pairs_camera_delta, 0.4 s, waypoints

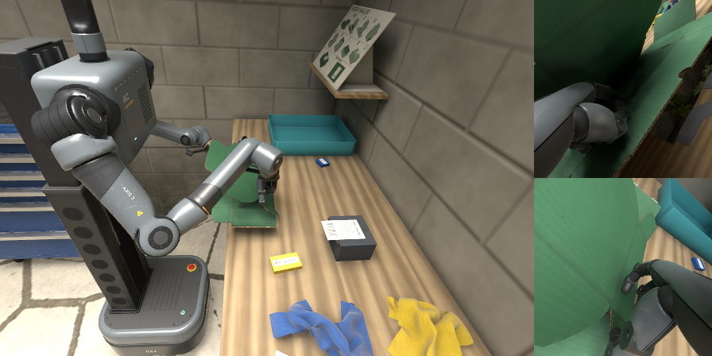R -13 71 935, -7 90 44, 12 -43 90, 33, tips 18 13 111, 27 81 113, 6 44 74, -13 40 67. L -156 -11 1138, 29 84 46, -85 0 53, 0, tips 35 -77 95, 30 -110 120, 6 -40 65, -13 -38 59. Base. Camera 662, 5 -80 -59

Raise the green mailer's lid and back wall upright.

R: position x=+36 y=+3 z=-12 rotation rx=+4.7 ry=-3.6 rz=+7.3 grip=-2 thumb thumb_x=-1 thumb_y=+4 thumb_z=+0 index index_x=+0 index_y=-2 index_z=+2 middle middle_x=+0 middle_y=+0 middle_z=-1 ring ring_x=+0 ring_y=+0 ring_z=-1 | L: position x=-1 y=+8 z=+9 rotation rx=+1.2 ry=-1.2 rz=+1.6 thumb thumb_x=+1 thumb_y=+2 thumb_z=+2 index index_x=-1 index_y=+12 index_z=+4 middle middle_x=+0 middle_y=+0 middle_z=+0 ring ring_x=+0 ring_y=+0 ring_z=+0 | base forward=+0 left=+0 turn_left=+0.1
